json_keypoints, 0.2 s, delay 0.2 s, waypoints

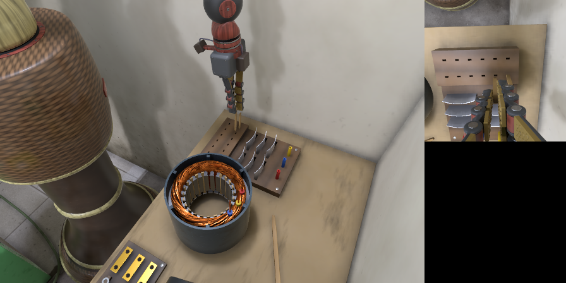R 545 -158 148, 8 -8 -99, 72 69 0, 6. Camera 335 -710 684, 16 63 -76, 96 -29 -4
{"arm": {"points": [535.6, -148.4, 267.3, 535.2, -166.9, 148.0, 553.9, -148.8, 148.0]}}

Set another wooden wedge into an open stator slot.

{"arm": {"points": [490.0, -227.8, 347.4, 501.1, -238.4, 227.9, 502.8, -218.4, 228.0]}}
